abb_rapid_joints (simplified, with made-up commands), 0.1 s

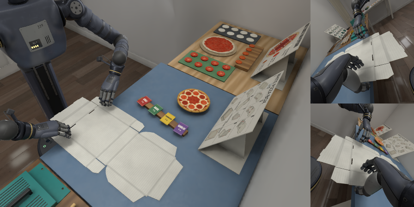R joints 42 62 -57 106 104 -53 -49, 449 -190 39, -2 18 -98, 25 95 17, 57, tips 14 11 124, 21 83 126, 4 83 125, -12 83 122, -28 85 109. L joints 22 41 -33 118 69 -66 -22, 428 99 39, 1 -18 -98, -39 90 -17, 57, tips 15 -11 124, 21 -83 125, 4 -83 125, -12 -84 122, -28 -85 109. Torso joints 719. Base. Camera 1110 -334 821, -44 54 -72, 75 66 3
T_ROB_R: MoveAbsJ [42.1,61.8,-56.5,106.3,103.7,-53.1,-48.8], v10, fine, tool0;
T_ROB_R: g_MoveTo 57.2;
T_ROB_R: Set_thumb [14.5,10.6,124.5];
T_ROB_R: Set_index [21.0,82.9,125.5];
T_ROB_R: Set_middle [4.1,82.8,125.4];
T_ROB_R: Set_ring [-12.4,83.5,121.7];
T_ROB_R: Set_little [-27.6,85.5,109.3];
T_ROB_L: MoveAbsJ [21.5,41.3,-32.9,118.0,69.3,-65.5,-21.9], v10, fine, tool0;
T_ROB_L: g_MoveTo 57.1;
T_ROB_L: Set_thumb [15.2,-10.9,124.3];
T_ROB_L: Set_index [21.0,-82.9,125.3];
T_ROB_L: Set_middle [4.0,-83.0,125.2];
T_ROB_L: Set_ring [-12.4,-83.6,121.6];
T_ROB_L: Set_little [-27.6,-85.5,109.3];
Set_torso [719.3];
Set_base [0.0,0.0,0.0];

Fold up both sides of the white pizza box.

T_ROB_R: MoveAbsJ [42.3,61.2,-56.6,105.2,103.8,-53.6,-49.2], v100, fine, tool0;
T_ROB_R: g_MoveTo 57.5;
T_ROB_R: Set_thumb [14.6,10.3,124.5];
T_ROB_R: Set_index [21.0,83.0,125.6];
T_ROB_R: Set_middle [4.0,82.9,125.4];
T_ROB_R: Set_ring [-12.4,83.1,121.7];
T_ROB_R: Set_little [-27.4,85.2,109.4];
T_ROB_L: MoveAbsJ [22.0,40.9,-33.1,117.0,69.6,-65.7,-22.3], v100, fine, tool0;
T_ROB_L: g_MoveTo 57.3;
T_ROB_L: Set_thumb [15.4,-10.6,124.3];
T_ROB_L: Set_index [20.9,-83.1,125.3];
T_ROB_L: Set_middle [4.0,-82.2,124.9];
T_ROB_L: Set_ring [-12.5,-83.3,121.6];
T_ROB_L: Set_little [-27.4,-85.2,109.4];
Set_base [-9.3,0.0,-0.3];
